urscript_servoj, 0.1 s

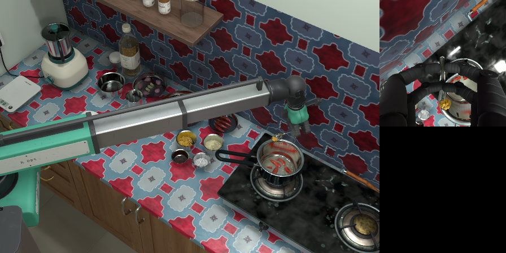R joints 82 259 259 0 -78 91, 192 -1040 1059, 2 -21 -98, -99 -12 0, 4, tips 19 -10 130, 18 10 131, -18 5 128, -18 -8 131. Torso joints 970. Camera -875 -470 2481, 62 -10 -78, -16 -99 0
servoj([1.4329, 0.259, 0.259, -0.0076, -1.3562, 1.5874])
rq_move(248)
set_thumb([0.019, -0.010, 0.130])
set_index([0.018, 0.010, 0.131])
set_middle([-0.018, 0.005, 0.128])
set_ring([-0.018, -0.008, 0.131])
set_torso([0.970])

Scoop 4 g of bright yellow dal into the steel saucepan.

servoj([1.4646, 0.256, 0.256, -0.0135, -1.2561, 1.5910])
rq_move(255)
set_thumb([0.019, -0.007, 0.129])
set_index([0.018, 0.003, 0.127])
set_middle([-0.018, 0.004, 0.128])
set_ring([-0.018, -0.003, 0.128])
